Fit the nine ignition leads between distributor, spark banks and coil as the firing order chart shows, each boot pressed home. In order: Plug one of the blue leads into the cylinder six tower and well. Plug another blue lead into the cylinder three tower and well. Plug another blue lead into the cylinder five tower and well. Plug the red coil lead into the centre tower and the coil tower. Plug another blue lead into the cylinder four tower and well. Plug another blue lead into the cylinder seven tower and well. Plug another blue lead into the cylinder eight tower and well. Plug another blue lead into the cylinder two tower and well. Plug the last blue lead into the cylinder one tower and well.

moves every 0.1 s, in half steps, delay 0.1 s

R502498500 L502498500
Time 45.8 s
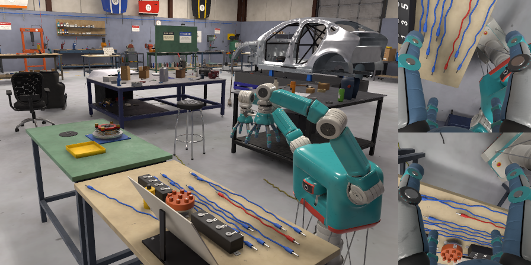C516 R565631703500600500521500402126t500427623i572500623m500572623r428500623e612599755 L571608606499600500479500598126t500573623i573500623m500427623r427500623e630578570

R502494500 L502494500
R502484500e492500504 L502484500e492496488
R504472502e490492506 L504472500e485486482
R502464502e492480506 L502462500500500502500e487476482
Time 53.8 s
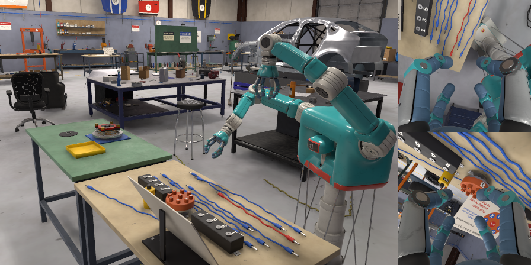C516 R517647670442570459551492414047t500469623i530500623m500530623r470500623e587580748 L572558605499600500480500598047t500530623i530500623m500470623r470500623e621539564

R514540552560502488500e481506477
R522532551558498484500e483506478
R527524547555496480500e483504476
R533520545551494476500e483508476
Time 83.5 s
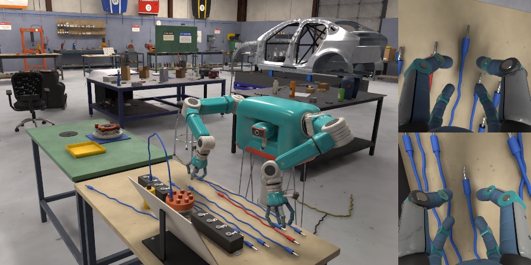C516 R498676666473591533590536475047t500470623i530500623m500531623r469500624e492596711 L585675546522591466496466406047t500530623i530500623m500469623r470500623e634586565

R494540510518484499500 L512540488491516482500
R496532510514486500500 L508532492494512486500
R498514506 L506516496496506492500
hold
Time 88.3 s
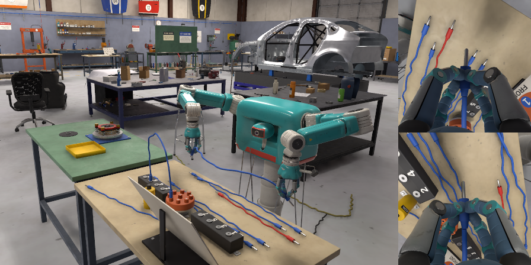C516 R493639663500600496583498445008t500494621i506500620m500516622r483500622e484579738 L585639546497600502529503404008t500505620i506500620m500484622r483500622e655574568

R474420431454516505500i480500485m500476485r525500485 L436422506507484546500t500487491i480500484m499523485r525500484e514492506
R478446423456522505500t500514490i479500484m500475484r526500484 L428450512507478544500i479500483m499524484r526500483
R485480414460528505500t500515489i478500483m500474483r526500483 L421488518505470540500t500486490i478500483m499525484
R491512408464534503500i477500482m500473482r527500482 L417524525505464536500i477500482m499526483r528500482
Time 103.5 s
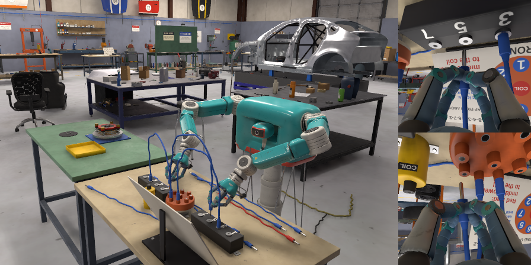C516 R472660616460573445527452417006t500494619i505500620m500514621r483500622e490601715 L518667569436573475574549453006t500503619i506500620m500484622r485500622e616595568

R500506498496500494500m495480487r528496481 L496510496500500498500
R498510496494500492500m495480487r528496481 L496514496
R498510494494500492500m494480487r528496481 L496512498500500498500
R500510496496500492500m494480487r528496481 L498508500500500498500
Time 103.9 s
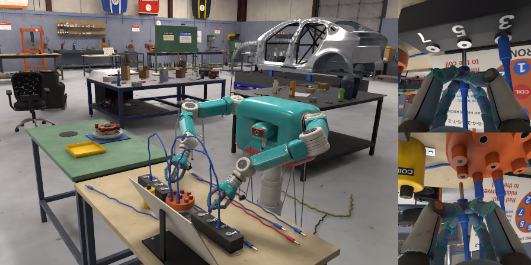C516 R471663615464573442525447419006t500494619i505500620m500514621r483500622e490603716 L517670568437574475574548453006t500503619i506500620m500484622r485500622e614597568

R502508500m494480487r528496481 L500504500
R502506500498500498500m494480488r528495481 L502504500
R502506500m494480488r528495481 L502506502
R502508502m494480488r528495481e502498496 L502506502
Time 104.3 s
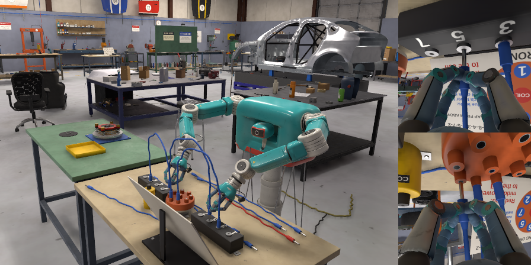C516 R471665614466573441523446419006t500494619i505500620m500514621r483500622e490605716 L517672568438574475575547453006t500503619i506500620m500484622r485500622e613597569

R500508502m494480487r528495480e502500498 L502506502
R502504500m494480487r528495480 L502504502
R502502502m494480487r528495480 L502502502
Rm494481488r528495480
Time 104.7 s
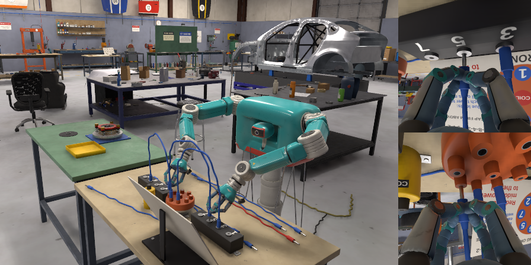C516 R471667614466573441523446419006t500494619i505500620m500514621r483500622e490605715 L517673568438574475575547453006t500503619i506500620m500484622r485500622e613599569

Rm494481488r528495480
Rm494481488r528495480
R502502502m494481488r529495480 L500502500
R502510502m493481488r529495480 L500510500
R502518502m493481488r529495480 L502516502
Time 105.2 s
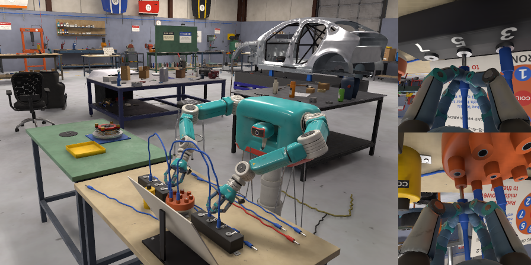C516 R471667614466573441523446419006t500494619i505500620m500514621r483500622e490606715 L517674568437574475575547453006t500503619i506500620m500484622r485500622e613599569

R500522500t500513490i477500481m493479487r530495478 L502522502t500486489i474500479m499529480r529500480
R500526500t500516488i475500478m494476483r533495474 L502526500t500484487i472500475m499532476r532500476
R500526500t500518486i472500474m494472480r536496471 L500524498t500482484i469500471m500534472r534500472
R498530500t500519485i471500472m494471478r537496469 L500530498t500482485
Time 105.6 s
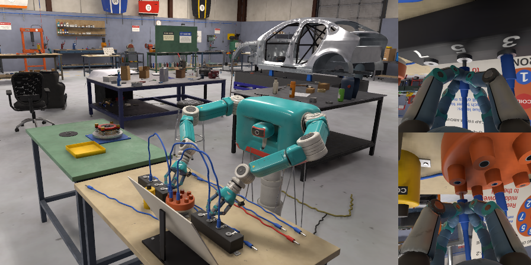C516 R471670614465572440524445420006t500495619i504500620m500515621r483500621e491608715 L517676569437573475574548452006t500503619i506500620m500484622r485500622e613602569

R498538498m494471479r537496469 L498538498
R496538498m500469475r534500474 L496534498r534500473
R498524498 Lm500534473r534500472
L498520498
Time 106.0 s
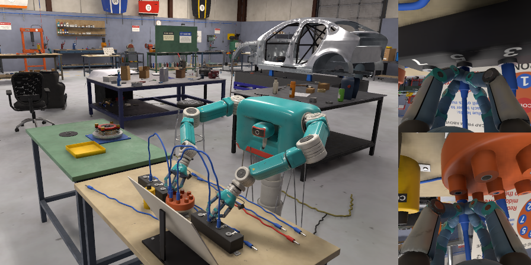C516 R472673614465572440524445420006t500495619i504500619m500514621r483500621e492610714 L517679569437573475574548452005t500502618i506500620m500484621r485500622e612604569

hold
hold
hold
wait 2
Re504526502
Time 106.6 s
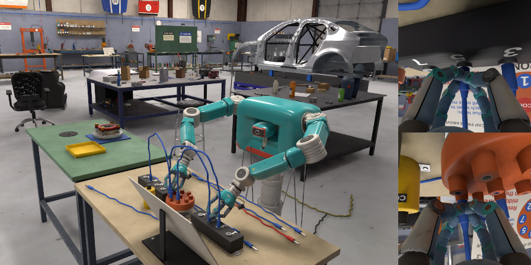C516 R472673614465572440524445420006t500495619i504500619m500514621r483500621e492610714 L517679569436573475574548452005t500502618i506500620m500484621r485500622e612604569

Re504544508
Re508558512
R498518498e512564510
R496518496502500500500e518564507
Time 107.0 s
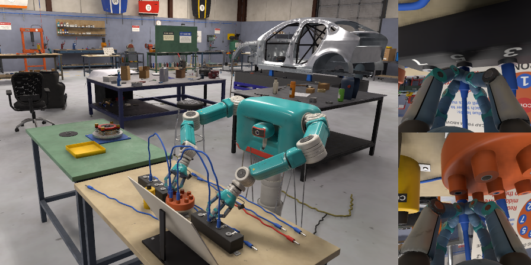C516 R472673614465572440524445420006t500495619i504500619m500514621r483500621e492617716 L517679569436573475574548452005t500502618i506500620m500484621r485500622e612605569

Re522564505
Re524558501
R496516496e526554499
Re530554497
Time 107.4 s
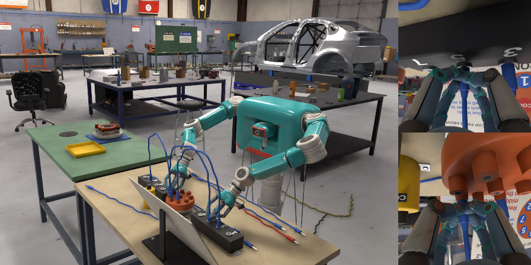C516 R472673614465572440524445420006t500495619i504500619m500514621r483500621e495629718 L517679569436573475574548452005t500502618i506500620m500484621r485500622e612604569

R494516496e534554495
Re538550493
R494514496e540546489
Rt500518486i472500474m500470476r533500475e542542487 Lt500483486i470500473m500533475r533500474
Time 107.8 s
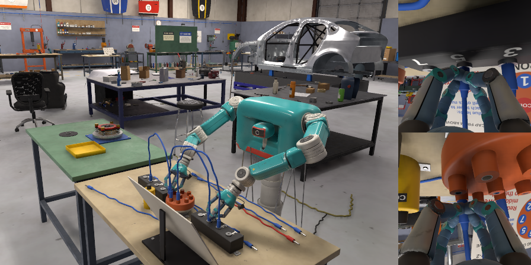C516 R472673614465572440524445420006t500495619i504500619m500514621r483500621e501639717 L517679569436573475574548452005t500502618i506500620m500484621r485500622e612604569

R494508498t500509494i485500490m500484491r518500491e532530489 L500514500t500491494i484500489m500518490r518500490
R496500500t500499500i499500500m500500501r501500500 L500504500t500501500i499500500m500501500r501500500
R498496500t500498500i501500500m500501500r499500500 L502500502t500502500i501500500m500499500r499500500
R498496500t500498500i503500500m500502500r498500500 L502498502t500503500i502500500m500498500r498500500
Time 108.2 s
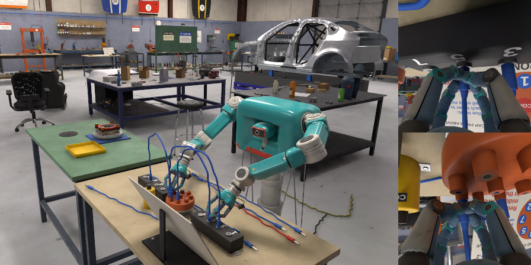C516 R472673614466573441524446419009t500493620i505500620m500516622r482500622e507645715 L517679569437574475574547453008t500504619i508500621m500482622r483500622e613604569

R498494500t500497499i503500499m500503499r497500499 Lt500503499i503500499m500497499r498500499
R500492502t500489501i514500501m500509500r491500500 L502494502t500512501i511500500m500491500r492500499
R504482510t500482503i520500502m500518501r482500501 L510484506t500521503i519500501m500482500r483500500
R513470522t500483503i519500502m500519501r485500501 L522470509t500520504i518500502m500484501r481500501
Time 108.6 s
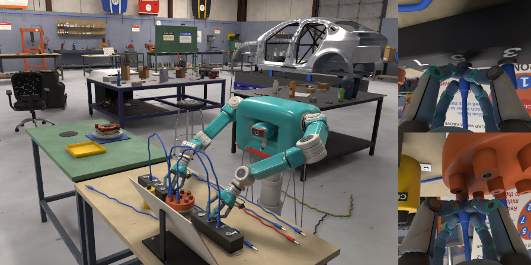C516 R472673614466573441524446419017t500489620i510500620m500519621r478500621e507645715 L517679569438574475574547453016t500509619i511500621m500479622r480500622e613603569

R521462535t500488502i514500502m500509501r493500501 L538462515t500514503i513500502m500492501r491500501e528470489
R529460545t500494501m500500501r501500501 L551458520m500501501r500500501
R544462555504496500500r504500501 L567458524498504496500t500503501i503500501m500504501
R562466566510492500500t500498500 L589462525496508490500r504500500
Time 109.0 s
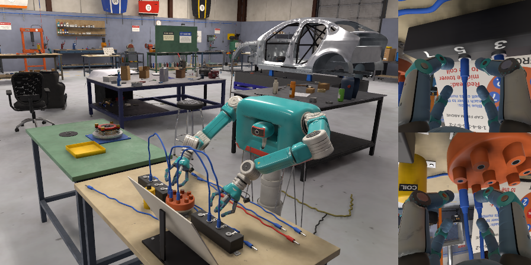C516 R476666621466573441524446419049t500471623i529500623m500534623r466500623e505646721 L524672572437574475574547453049t500529623i529500623m500466623r466500623e619597567

R572476556520484501500t500499500 L591472515493516480500t500501500i501500500m500502500
R575496534532476503500 L580488502491526468500
R573510516540470503500e485474472 L568500490491534462500
R568514508542468501500 L564504486489534460500e506448510
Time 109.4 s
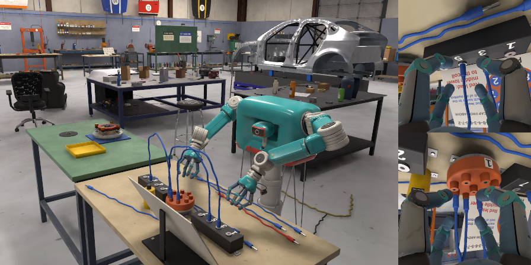C516 R492662632472582451536461415047t500470623i530500623m500531623r469500623e503645724 L544667574448583479573531439048t500530623i530500623m500469623r469500623e632585565

R568514510542468501500 L564504488489534460500
R570510510542468501500 L564502488489534460500
R570512510542468501500 L564506488487534460500
R570514508540468501500e509464452 L564506488487534462500
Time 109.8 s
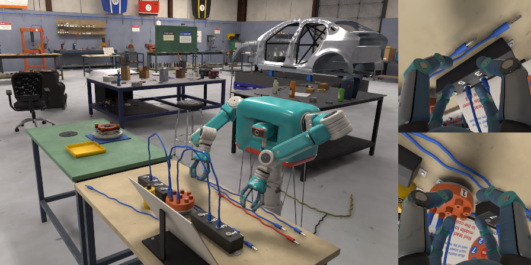C516 R504665635480593470554484417047t500470623i530500623m500531623r469500623e503641717 L556669572466593482563508423048t500530623i530500623m500469623r469500623e633578566

R570514508540468501500e505452452 L564504490489534462500
R568514510542468503500e506444448 L564504490489534460500
R570514510542468503500e516444443 L564506488487534460500
R570514510540470501500e526446441 L564506488487534460500
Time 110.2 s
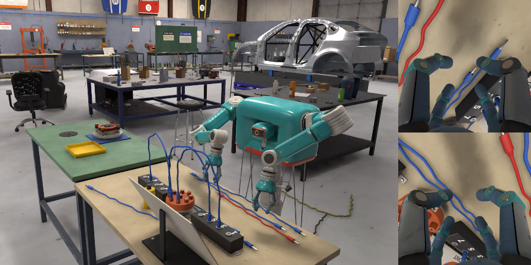C516 R521669637483598498574512434047t500470623i530500623m500531623r469500623e506628703 L572671569492597479537483409048t500530623i530500623m500469623r469500623e633574568

R570514510540470501500e536450441 L564504490487534460500e494500500
R570514510540468501500e548454439 L564504490487534462500e500510496
R562518510538470501500e552460444 L558510490489530464500e496514496
R548522511534474501500e553472454 L548516489489526468500e490522496
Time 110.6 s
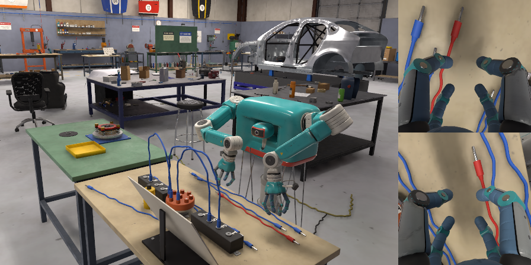C516 R534672640480596520586527456047t500470623i530500623m500531623r469500623e512620694 L585672566511595470510469405048t500530623i530500623m500469623r469500623e633574568

R526532511530478501500e547494469 L534528489491524470500e482532495
R508540512526480501500e541520483 L522540487493522474500
R502534510518486501500e530526493 L516544488493518478500
R500516506 L510538492493516482500e468534499
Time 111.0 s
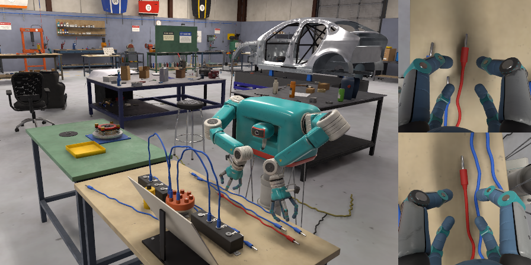C516 R540679642474589538591536479047t500470623i530500623m500531623r469500623e523619686 L593678563525589461485464408048t500530623i530500623m500469623r469500623e629580567

R500502502500498500500 L506524496496510488500e482528499
L504510498498504496500e496514498
R502496500500500500500
R502496502
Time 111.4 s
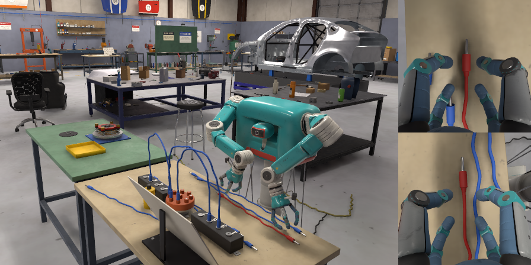C516 R540681643473587540592536483047t500470623i530500623m500531623r469500623e524620686 L594684561530585456474463411048t500530623i530500623m500469623r469500623e624585566

Rm500499500r502500500 Lt500499500i499500500m500501500
R494504508t500504500i496500500m500495500r506500500 L502502496t500495500i495500500m500505500r504500500
R489514518502498500500e484496506 L506512490
R483524529504496500500t500504500i495500500m500495500r505500500e478490509 L510520484500502500500t500495500i495500500m500505500r504500500
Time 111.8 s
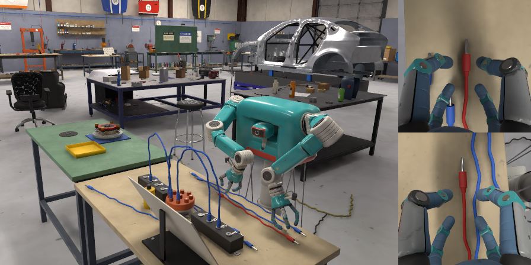C516 R540682643473587540592536483046t500470623i530500623m500530623r471500623e524621686 L594684561529585456474463411045t500529623i529500623m500470623r470500623e624585566

R479528533506494500500t500501500i499500500m500498499r502500499e478490509 L511522482m500504500r504500500
R479530535506494500500t500508497i489500496m500488495r513500495e478492511 L512522484t500494498i491500497m500510497r509500497
R479528533506496500500t500502500i498500500m500498500r501500500e482494509 L508520490t500499500i499500500m500502500r503500500
R485526526504498500500t500506498i490500497m500491497r510500497e488498506 L506516494t500495498i492500497m500508497r507500498
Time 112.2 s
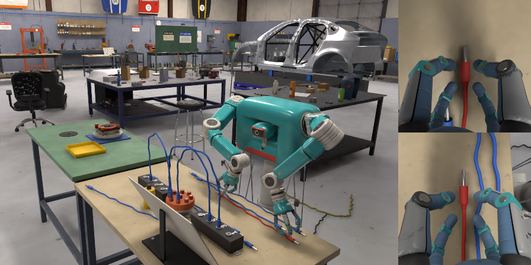C516 R535688650471586542592537488035t500475622i525500623m500524622r477500622e519619688 L596690557529585456474463411034t500524623i524500623m500476623r475500623e625588566

R490524516502498500500t500497502i503500502m500504502r496500502 L504516496t500502501i503500501m500497501r498500501
R496522508t500498501r496500501 L504516496r498500501
R498522506r494500502 L502516498
R500516504 L502510500
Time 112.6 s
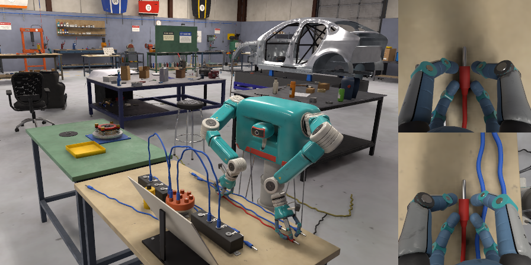C516 R533694654470585544592537490032t500476623i522500623m500522622r479500622e518620690 L597694556529585456474463411032t500523623i522500622m500478622r478500622e624592566

Rm500502501
Rr497500501 Lm500496502r497500502
Rm500503502 Lr496500502
Ri499500500r497500501 Lt500499500
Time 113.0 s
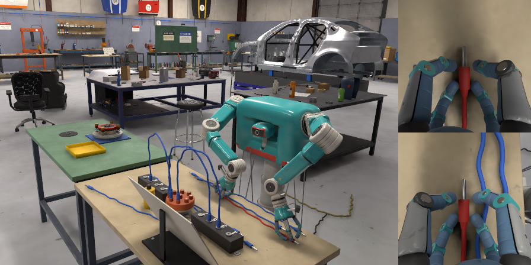C516 R533695654471585543592537490032t500476623i524500623m500522622r479500622e518620690 L597695556529585456474462411031t500524623i524500623m500479622r479500622e624592566

Rt500504500i495500500m500498501r502500501 Lt500495500i496500500m500502501r502500501
Rm500497501r503500501
Rt500504500i495500500m500497501 Lt500495500m500502501r502500501
Rt500504500i495500500m500497501 Lt500495500i496500500m500497501r497500501
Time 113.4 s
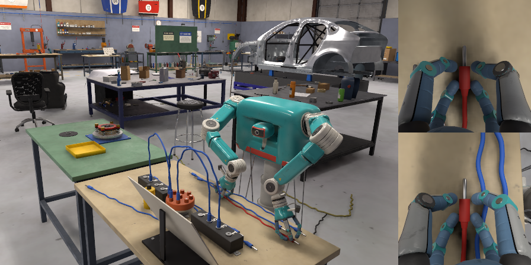C516 R533695654471585543593536490028t500478623i521500623m500520622r480500622e518621690 L597695556529585456474463411026t500520623i522500623m500481622r481500622e624592566

Rt500504500i495500500m500502500r498500500 Lt500495500i496500500
Rt500504500i495500500m500502500 Lt500495500i496500500
Rt500504500i495500500 Lt500495500i496500500
Rt500504500i495500500r498500501 Lt500495500i496500500
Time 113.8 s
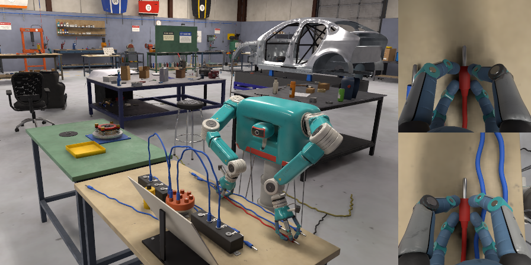C516 R533695654471585543593536490022t500484623i515500623m500519622r481500622e518621690 L597695556529585456474463411019t500514623i517500623m500481622r481500622e624592566

Rt500504500i494500500 Lt500499500i496500501
Rt500504500i499500499 Lt500501499i496500500
Rt500504500i499500499 Lt500501499
Rt500501499i496500498m500501500r501500500 Lt500487493i484500490m500513494r514500494
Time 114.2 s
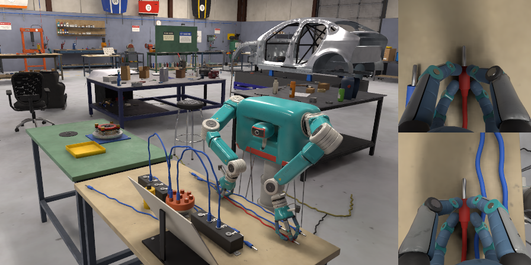C516 R533695654471585544593536490018t500487623i513500624m500519622r480500622e518621690 L597695556529585456474463411019t500513624i514500624m500481622r481500622e624592566

Rt500505497i488500495m500493497r508500497 Lt500476486i471500478m500527484r527500484
Rt500505497i487500495 Lt500472479i463500466m500536473r535500473
R498496502m500493498 L500494502i464500467m500533475r533500475
R500484498t500505498i487500494m500493498r508500497 L498486506i466500470e520502495
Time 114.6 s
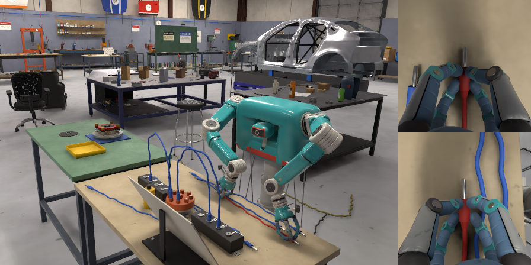C516 R533695654471585544592537490015t500489622i512500624m500518622r482500622e518620690 L597694556529584455474462411010t500507621i509500621m500484621r484500620e624591566

R502470494t500506497i487500493m500492497r509500496 L494474510t500480485i471500476m500533474r532500475e522496495
R506458492500504502500i489500494m500491496r510500496 L494460510500496502500t500481485i472500475r531500476e518484497
R498448500496508500500t500505497i489500494m500490495r512500495 L483448521502492504500
R478444513490510498500t500505497i488500493m500489495r513500494 L471444535506488508500
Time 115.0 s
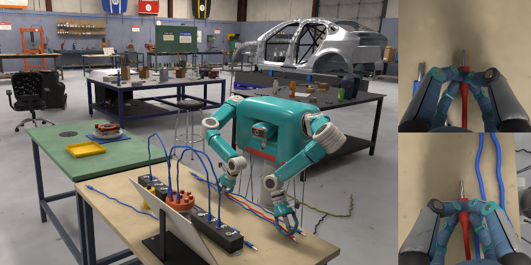C516 R533690653471585544592537489011t500492621i506500622m500517622r482500622e517618689 L596689557529585456475462411006t500503618i507500619m500484621r485500620e627590565

R447448534482512499500t500506497i488500492m500488494r514500493 L451448547510484516500
R422458556474512497500t500507496i487500491m500487493r516500492 L438458560513482522500
R408464569468510495500i486500491m500486493r517500492 L430466566515480526500
R402464573468512497500t500508495i485500490m500485492r518500491 L426468570517480528500
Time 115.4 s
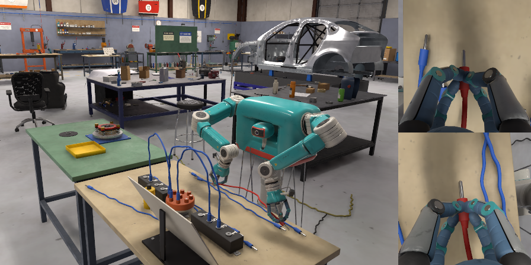C516 R520679661476592532591533475009t500493621i505500621m500516621r482500622e495608708 L585679568523591466491468406006t500503618i507500619m500484621r485500620e626585566

R406464565466514497500i484500489m500484492r519500490e424462634 L424466572519478529500e476488509
R410462553464518495500t500509494i483500488m500484491r521500489 L418462575519476531500
R419458534464522495500t500510494i482500487m500483490r522500488 L414458575517474534500r531499476
R428458516464524495500t500510493i481500486m500482489r523500487 L414458575517472534500r531499476
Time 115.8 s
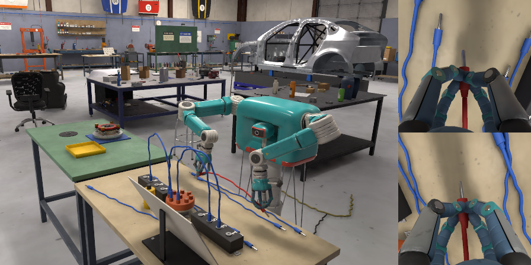C516 R503673672481597512589523460008t500493620i505500621m500515621r482500622e484603730 L569673582508598480510479403006t500503618i507500619m500484621r485500620e622583567

R442456498464528495500t500511493i480500485m500481488r524500486 L412460573517472534500r531499476
R450456486464530495500t500512492i479500484m500480488r525500485 L412458573517470534500r531499476e460496515
R453458477464530495500i478500483m500479487r526500484 L412458575517470534500t500484488i475500479m500530478r528499480e459494517
R455458475462530493500t500513491i477500482m499478486r527499483 L412458575517470534500t500489492i480500486m501524485r521499487
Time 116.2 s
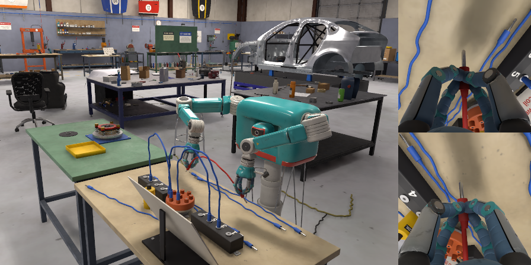C516 R489664672485598489579506439007t500494620i505500621m500515621r482500622e481600747 L549665599487599491534496406006t500503618i507500619m500484621r485500620e614582570

R453460469462532493500i476500481m499478486r528499482 L410462569515470536500r521499487
R449462462462534497500m499478486r528499482 L406466561513468536500m501524485r522499487
R446472450464532499500m499478486r528499482 L407476549513466534500t500488492m501525484r522499486
R446480442468530499500m499478486r528499482 L413486533511468532500m501525484r522499486
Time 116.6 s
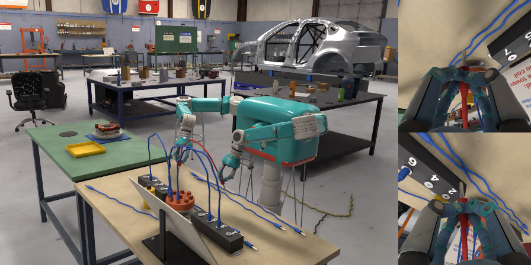C516 R478656664483593466562484423006t500494620i505500621m500514621r482500622e480600754 L529657613464593496552517417006t500503619i507500619m500483621r485500621e604583574

R446486434472530501500m499478486r528499482 L416496517507470530500t500487491i478500484m501526483r524499485
R444492428472530503500m499478486r528499482 L416502505505470528500t500485488i475500480m501529479r527499481
R444496422474528505500t500515489i474500477m499475483r531499478e506522446 L418508496503470526500t500482485i473500476m501532475r530499477e457532533
R444500420476528505500t500518486i471500473m499472479r534499474e510524438 L422512492501470524500i472500475m501533474r531499476
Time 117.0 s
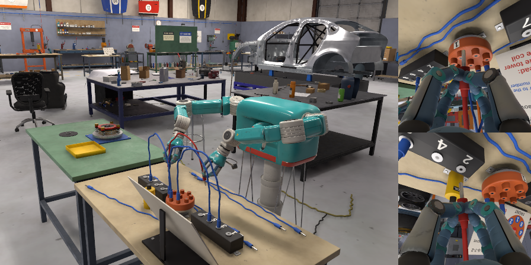C516 R464654648472582450542464417006t500494620i505500621m500514621r482500622e481606745 L507656618444582490566537434006t500503619i507500619m500483621r485500621e592592582

R444500420476528505500t500519485i470500471m499471478r535499473e514526432 L424512488501472524500m501533474r531499476
R446502426478526505500i469500470m499470477r536499472e518526433 L428512488501472522500t500482485m501533474r531499476
R452498437486520504500t500519484i469500469m499470476r536499470e518512433 L437508484500480514500m501533474r531499476
R461496455496512500500m499470477r536499471 L453502479502488504500m501533474r531499476
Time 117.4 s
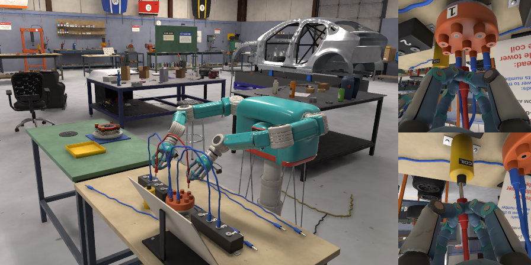C516 R451654631459573445526452417005t500495619i504500621m500514621r482500622e485610730 L490659615435573478571548449006t500503619i507500619m500484621r485500621e583599590

R475496477m498470477r536499471 L473500483t500484488i474500479m501530478r527498480
R490494492t500516488i472500474m498473481r533498476 L490496492t500489492i480500486m501524485r521498487
R500498500t500512492i477500482m498480487r527498483 Li480500485m501524484r521498486
Rm498480487r528498482 L502496502m501524484r521498486
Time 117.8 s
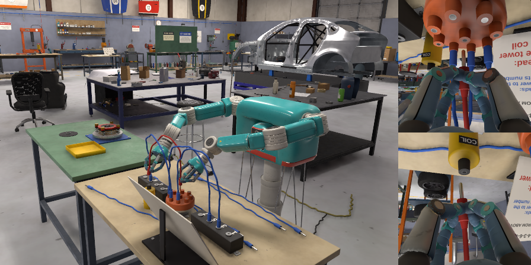C516 R447654626458573446523451416005t500495619i504500621m500514621r482500622e486610726 L485659612435573477573549452006t500503619i507500619m500483621r485500621e582600592

Rm498479487r528498482 Lt500488492m501525484r522498486
Rm498479487r528498481 Lm502525484r522498486
Rm497479487r528498481 Lm502525484r522498486
Rm497479487r528497481 Lm502525484r522498486
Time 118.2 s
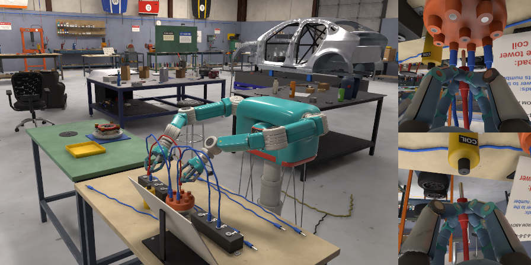C516 R447655626458573446523451416006t500495619i504500621m500514621r482500622e486610726 L485659612435573477573549452006t500503619i507500619m500483621r485500621e582600591

Rm497479487r528497481 Lm502525484r522498486
R500498502500500498500m497479487r528497481 L502502500498500498500m502525484r522498486
R500504500500500492500m497479487r528497481 L500510500496500496500m502525484r522498486
R502508498500500488500m497479487r528497481 L500514500496500496500m502525484r522498486
R502508498500500488500m497479487r528497481 L502514500498500496500m502525484r522498486
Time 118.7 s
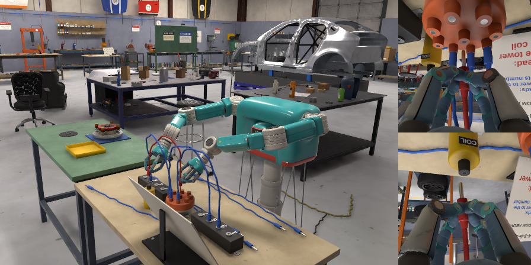C516 R447655626459574446522451416006t500495619i504500621m500514621r482500622e486610725 L485660612436573476573547451006t500503619i507500619m500483621r485500621e581601592

R502508498500500490500m497479487r528497481 L502508500m502525484r522498486
R502506500500500494500m497479487r528497481 L502504500m502525484r522497486
R500506500500500496500m496479487r528497481 L502504502m502525484r522497486
R500506502m496480487r528497481 L502506502m502525483r521497486
